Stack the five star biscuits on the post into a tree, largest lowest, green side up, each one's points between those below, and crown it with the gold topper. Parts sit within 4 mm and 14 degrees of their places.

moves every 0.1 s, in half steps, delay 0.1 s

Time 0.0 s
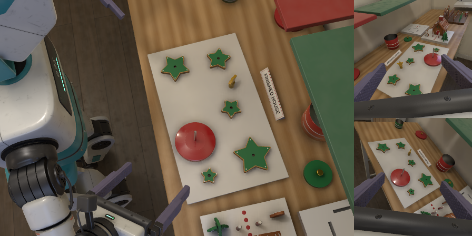C570 R481699289545560566589478459128e444730221 L468703404566540437432496427128e386739464

hold
B495500500
B482500500
B467500500
B460500500
B463500500
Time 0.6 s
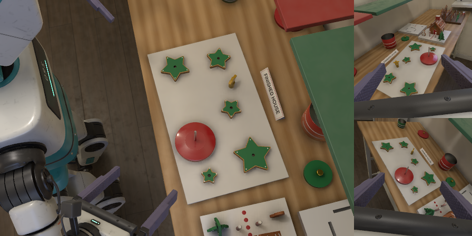C570 R472699286545560566589478459128e438730218 L459703401566540437432496427128e379739461

B477500500
hold
hold
hold
hold
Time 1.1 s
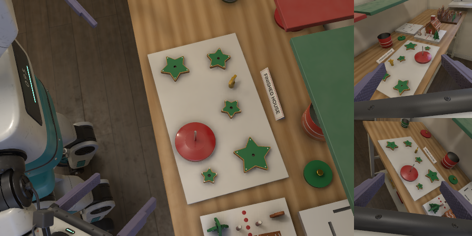C570 R464699283545560566589478459128e428730215 L452703399566540437432496427128e369739458

hold
hold
hold
hold
R504500502502502502500
R511498505504502502500
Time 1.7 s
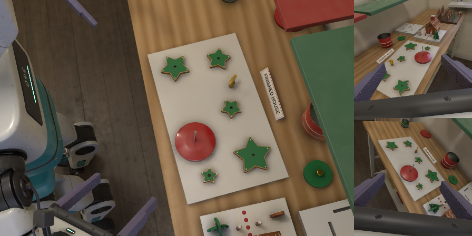C570 R464699283545560566589478459128e428730215 L452703398566540437432496427128e369739458

R517498506506502505500e508502505
R523498509507504507500e513502506
R527498513509506507500e513502508
R532498516509508509500e513500506
R538500516511510509500e515500510
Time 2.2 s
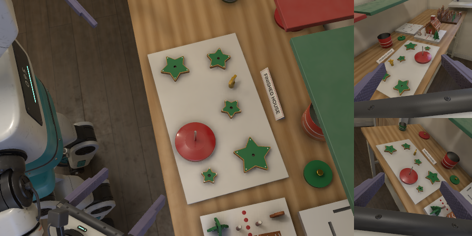C570 R469699285544559568588485455128e430730216 L452703398566540437432496427128e369739458

R544502519511510511500e517502508
R550504522511512513500e519500508
R556506524511512513500e521500510
R557510527511514513500e523502513
R561516531511516513500e523502513
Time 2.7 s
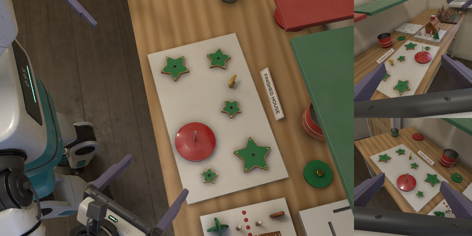C570 R482699291544557569584500446128e435729218 L452703398566540437432496427128e369739458

R565520533511516513500e523502515
R567526534508516515500e525500515
R566532536506518515500e525498515
R566536536505518513500e525498515
R566540536503518510500e524498517
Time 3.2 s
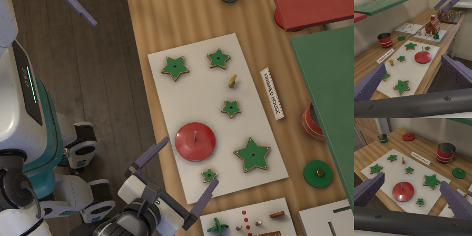C570 R499706300546558567574516435128e442728221 L452703398566540437432496427128e369739458

R564546537501518510500
R562552537499518508500
R559554535497518506500e523494515
R555556530496518504500e519490510
R551558526494518501500e517492510
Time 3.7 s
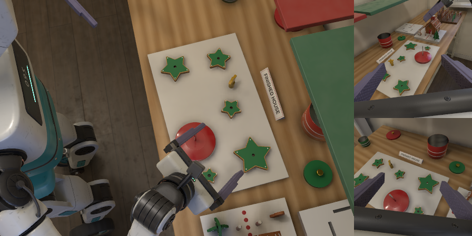C570 R517719310551563559560522424128e449727226 L452703398566540437432496427128e369739458

R547558525494516501500e519492512
R544558523492514499500e517490510
R540556519492512497500e515490510
R537554514492510497500e515486508
R531552512491508495500e513488508
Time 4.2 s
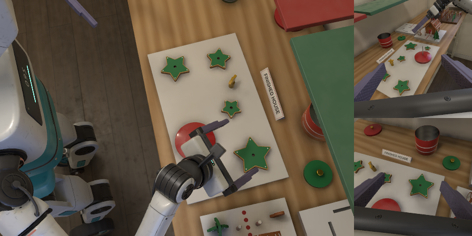C570 R530735316558567546549517414128e454724229 L452703399566540437432496427128e369739458

R527548509491508495500e513488508
R523544507491506495500e511490507
R522538502493504493500e509492507
R518534502492504495500e509490505
R516530500492502495500e508492505
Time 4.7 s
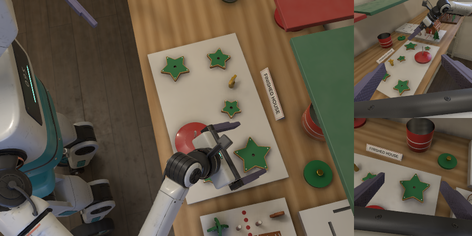C570 R537748319564568537544507410128e457721231 L452703399566540437432496427128e369739458

R512524501494502495500e506494505
R508522499494502495500e504496502
R508516501e504496502
R506510501498500498500e504496502
hold
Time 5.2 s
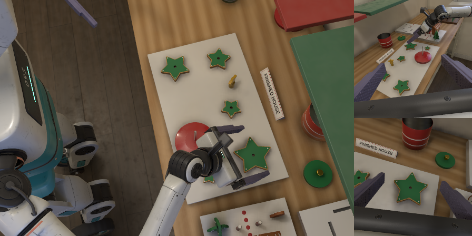C570 R540754319567567532542501409128e459719232 L452703398566540437432496427128e369739458

hold
R500502500500500500492
R504510502
R509524507
R519542512
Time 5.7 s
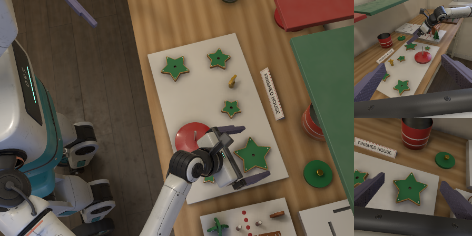C570 R541756319568567531542500409127e459719233 L452703398566540437432496427128e369739458

R526554515
R528554515
R525550513
R519536508
R511520505
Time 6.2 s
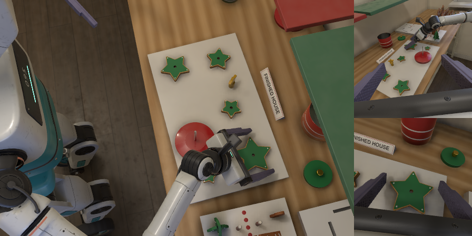C570 R548769323567567531542500409120e461726239 L452703398566540437432496427128e369739458

R504508502
hold
R500500500
hold
R500500500500500500497
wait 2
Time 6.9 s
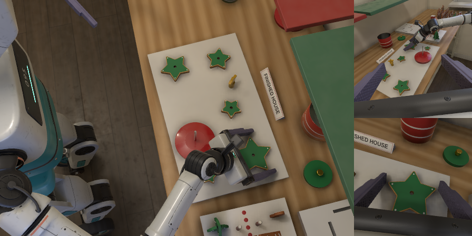C570 R549771323568567531542500409120e461727240 L452703398566540437432496427128e369739458

R500500500500500500497
hold
R500500500500500500497
hold
R500500500500500500497
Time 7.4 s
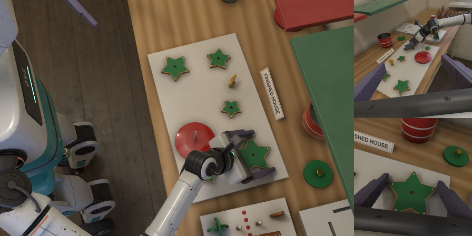C570 R549771324568567531542500409111e461727240 L452703398566540437432496427128e369739458

hold
hold
R500498500500500500497
R498490500
R496476500
R483456504500502500500
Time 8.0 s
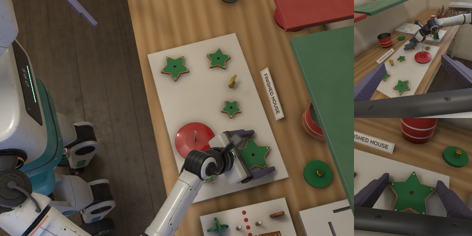C570 R549770323567567531542500409108e461727240 L452703398566540437432496427128e369739458

R471440507500504500500
R454430511498508500500
R444428514498510502500e512478501
R436430517500512500500
R430436518500516500500
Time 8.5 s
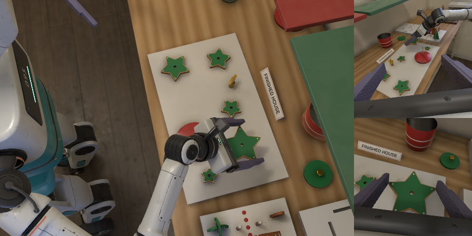C570 R538753326569567527536500407108e463722240 L452703398566540437432496427128e369739458

R423444522500516500500
R419452525500516502500
R413462526500516502500
R410474530500516500500e534482558
R408488532500514500500e537460563
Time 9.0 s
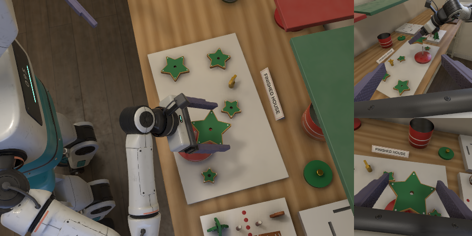C570 R515740332572567516522500402108e469721249 L452703398566540437432496427128e369739458

R410500532498514500500e538452571
R418512531498512502500e532458574
R432516529500508502500e523458567
R456508519500506502500e517456546
R477498511e511458525
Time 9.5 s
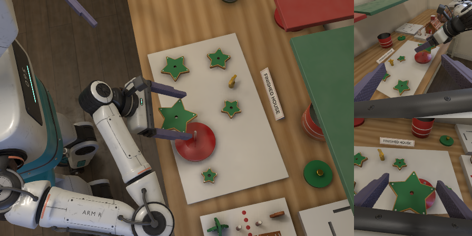C570 R494741340574567509512500401108e477710267 L452703399566540437432496427128e369739458

R489498505e505476509
Re500492504
R500500500
hold
R502500498
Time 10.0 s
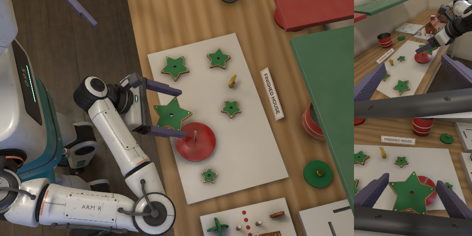C570 R492740341574567508511500401108e479705271 L452703398566540437432496427128e369739458

R511500493e499484488
R524500487e499466470
R543500477e493456453
R558500468e489452438
R558508466e485464438
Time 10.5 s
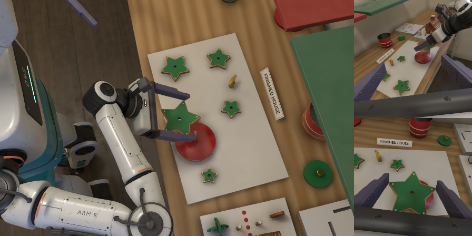C570 R499741337574567507511499401108e478699264 L452703399566540437432496427128e369739458

R549514471e485486454
R530516483e491502475
R513516493e497508492
R502516500e500508500
R500516500e500508502
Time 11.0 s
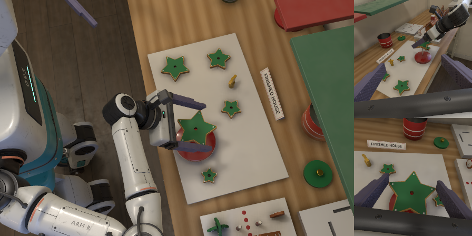C570 R508744332574567508511500401108e475695254 L452703398566540437432496427128e369739458

R498520500e500508502
R500524500
R500540500
R500560500
R498568500
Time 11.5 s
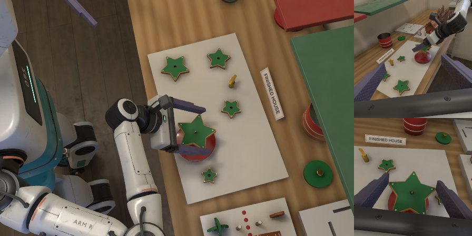C570 R508753332574567508511500401108e475698254 L452703399566540437432496427128e369739458

R498566500
R500548500
R500528500
R500512500
hold
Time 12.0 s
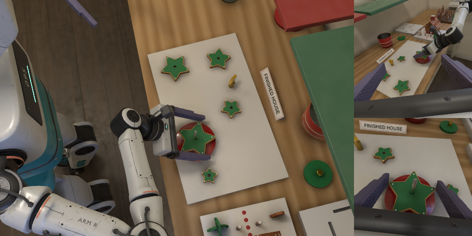C570 R508766332574567508511500401108e475706255 L452703398566540437432496427128e369739458

hold
R498498500500500500514
hold
R500500500
Re502494502
hold
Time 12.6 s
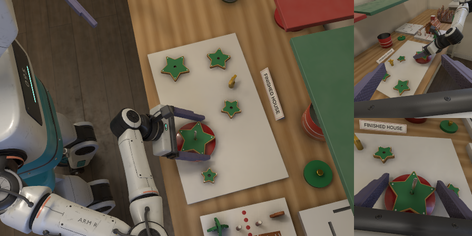C570 R508766332574567508511500401119e475706255 L452703398566540437432496427128e369739458

hold
R498498500
R490492499
R480484502
R456476511500492498500
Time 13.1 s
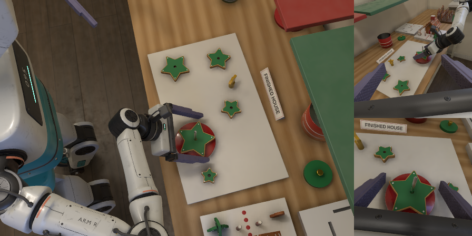C570 R506765332574567508511500401122e475706255 L452703398566540437432496427128e369739458

R435470525500484500500
R425468542500476500500
R425474562500468500500e511488542
R435482575500464500500e513484544
R448488583500462500500
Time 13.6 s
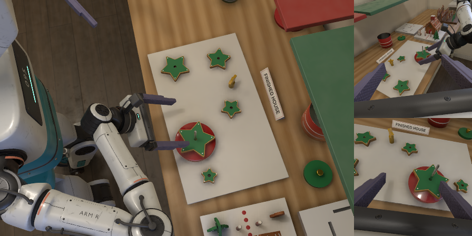C570 R488757343571567524532500405122e477704261 L452703398566540437432496427128e369739458

R464492589500464502500
R478494592500464502500
R488498593500462500500e505488525
R497500596502462500500e504486523
R507504601502464500500
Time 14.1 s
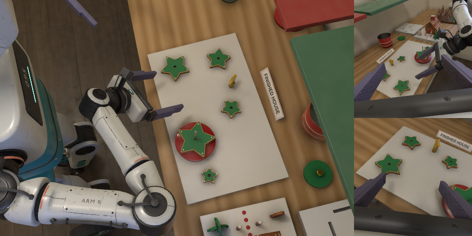C570 R481756368558567546562499422122e479701272 L452703398566540437432496427128e370739458

R515510602502466500500
R520518593502470500500
R523520579502476500500
R519522550500486500500e499504524
R511522523500494500500e498506516
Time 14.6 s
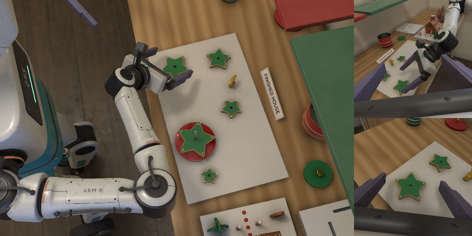C570 R485760392544567560581500441122e480702281 L452703398566540437432496427128e369739458

R507514509e500506504
hold
hold
hold
hold
R504510504500500500481
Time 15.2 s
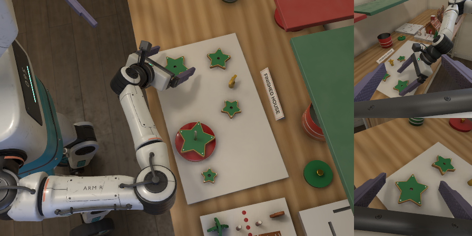C570 R486762394543567561582500442122e479703283 L452703398566540437432496427128e369739458

R507524509
R510536515
R512540517
R510532515
R507520511
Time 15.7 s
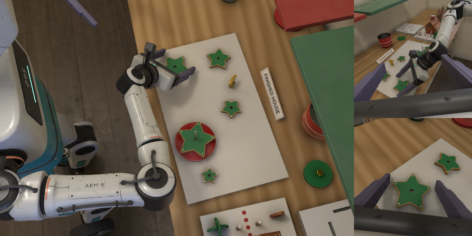C570 R489770398543567560582500442103e479707286 L452703399566540437432496427128e369739458

hold
hold
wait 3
R502500500
hold
hold
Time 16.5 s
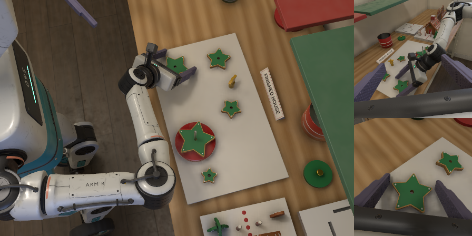C570 R490771399543567561582500442103e478709287 L452703398566540437432496427128e369739458

hold
R500500500500498500497
hold
hold
hold
hold
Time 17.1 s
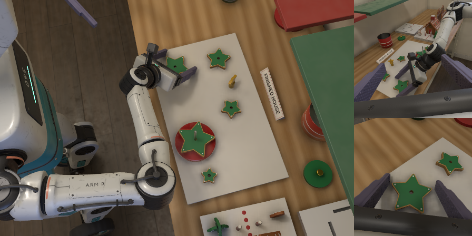C570 R490771399542567561582500443103e478709287 L452703398566540437432496427128e369739458

R500500500500500500497
hold
R500500500500500500497
hold
R500500500500500500497
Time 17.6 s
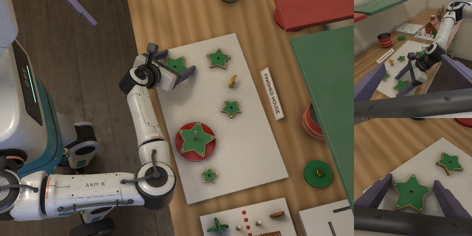C570 R490771399543567561582500443094e478709287 L452703398566540437432496427128e369739458

hold
R500500500500500500497
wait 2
R500494498
R500484496
R500468486500502500500e506472487
R501450470
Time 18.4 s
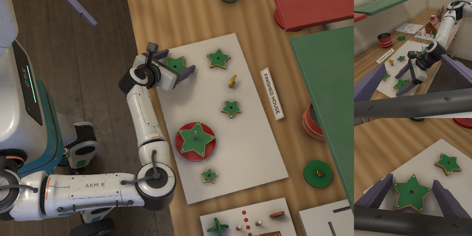C570 R490769398543567561582500443091e479708286 L452703398566540437432496427128e369739458

R504438450500504500500
R503434434500504500500
R504436424500506502500e498456427
R507442418500506502500e491454422
R508448414500508500500
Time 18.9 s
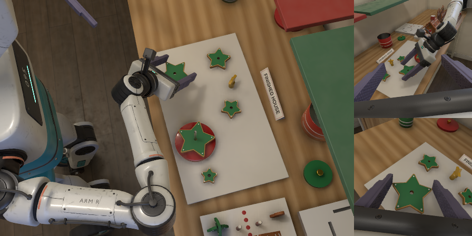C570 R491752381545567559580500439091e479697272 L452703398566540437432496427128e369739458

R508454408500508500500
R510460407498508500500
R513466405498508500500e462476405
R513472401500508500500
R513480399500508500500
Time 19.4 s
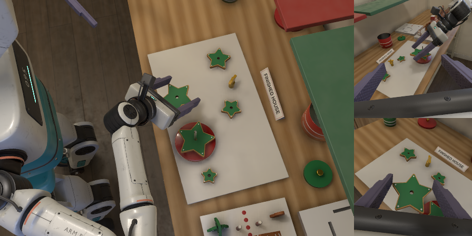C570 R493741356549567556575500434091e472690247 L452703399566540437432496427128e369739458

R515486399500508500500
R515494399498508502500
R517502399498508502500e419510416
R519508400500508500500e410512424
R518512407500508500500
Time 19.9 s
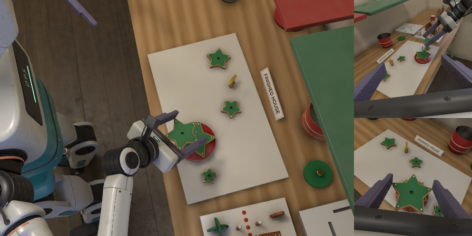C570 R498739328553567552570500429091e453691221 L452703399566540437432496427128e369739458

R517514417
R513510437498504500500
R510500461
R506494481500502500500
hold
